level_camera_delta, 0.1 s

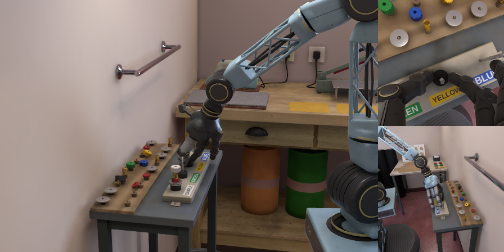R 3 569 1558, -33 90 29, 59 -4 80, 26, tips 0 -27 176, 30 95 176, 0 23 178, -30 95 176. Camera 607, 0 28 96, 100 0 0

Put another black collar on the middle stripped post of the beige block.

R500500500500500500486t500505499i500500500m500492498r500500500
